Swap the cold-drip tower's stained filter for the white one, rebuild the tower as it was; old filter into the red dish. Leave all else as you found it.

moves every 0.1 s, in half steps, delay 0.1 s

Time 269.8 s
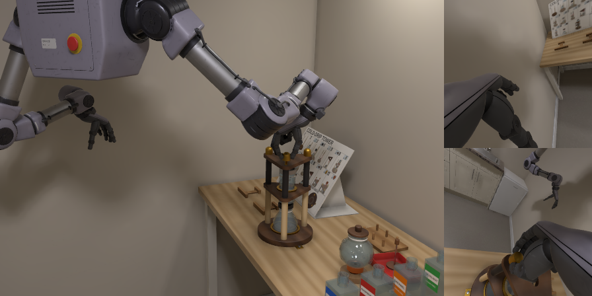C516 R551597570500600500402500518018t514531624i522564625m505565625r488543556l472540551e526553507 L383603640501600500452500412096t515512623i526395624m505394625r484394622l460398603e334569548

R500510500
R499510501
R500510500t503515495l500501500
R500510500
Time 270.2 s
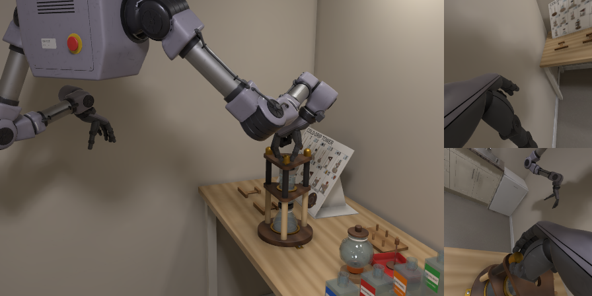C516 R551599570500600500402500518018t514531624i522564625m505565625r488543556l472540551e525553508 L383603640501600500452500412096t515512623i526395624m505394625r484394622l460398603e334569548

R500506500
hold
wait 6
R499500499499544499500
R499500499499590499500
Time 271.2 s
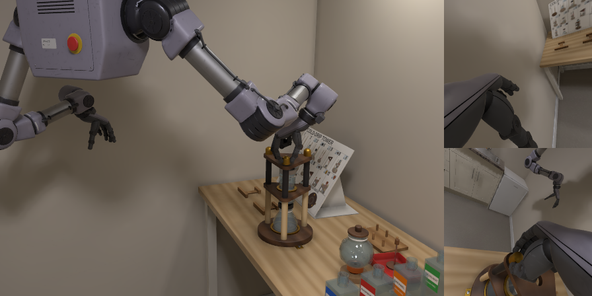C516 R551600570500600500402500518018t515531624i522564625m505565625r488543556l472541551e524554508 L383603640501600500452500412096t515512623i526395624m505394625r484394622l460398603e334569548

R497500497500614500500
R499502499501614499500
R497502500501612499500
R497502500503608500500
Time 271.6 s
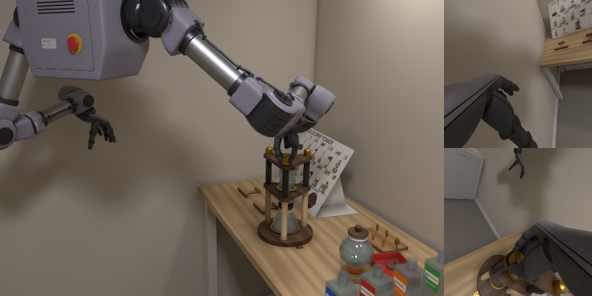C516 R551600570501600499436502577018t515531623i522564625m505564625r488543556l472541551e527544485 L383603640501600500452500412096t515512623i526395624m505394625r484394622l460398603e333569549

R496502502503604500500
R496500502503604500500
R496500504503606500500t501514496
R497500503503612497500
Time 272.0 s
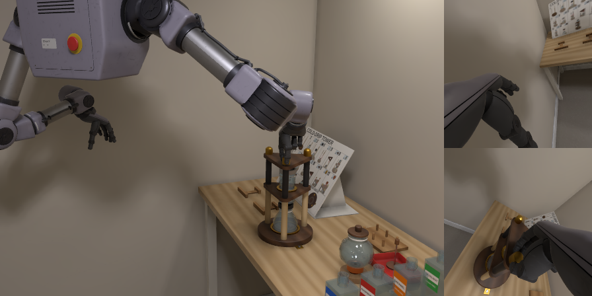C516 R550600570500600499506501600018t515531623i522564625m505564624r488543556l472541551e523540471 L383603640501600500452500412096t515512623i526395624m505394625r484394622l460398603e333569549

R499500504500614497500
R502500504500616497500
R502500504500616497500
R502500504499616499500
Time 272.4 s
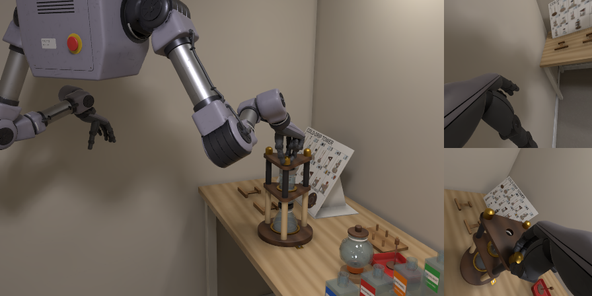C516 R550600571499600500576500566018t514531624i522563625m505564624r488543556l472541551e498564480 L383603640501600500452500412096t515512623i526395624m505394625r484394622l460398603e334569548

R502500504499616499500
R503500503499614499500t504515495
R501500501499616499500
R501500501497614500500t504515496
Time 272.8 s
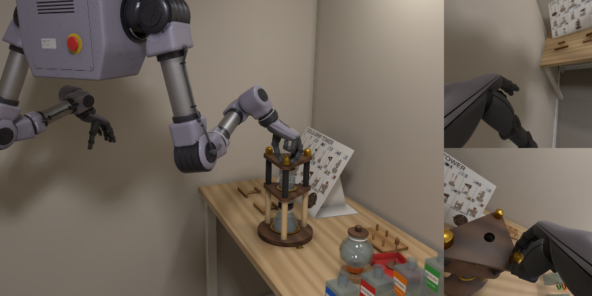C516 R550600571500600501599500490018t514530624i522563625m505564624r488543556l472541551e481576509 L383603640501600500452500412096t515512623i526395624m505394625r484394622l460398603e334569548

R501500501497588500500t501507498i500497499m500497499
R501500501497542500500t499500500i500499500m500501500
R500502500499484499500t499499500i500501500
R497502500500430500500m500501500
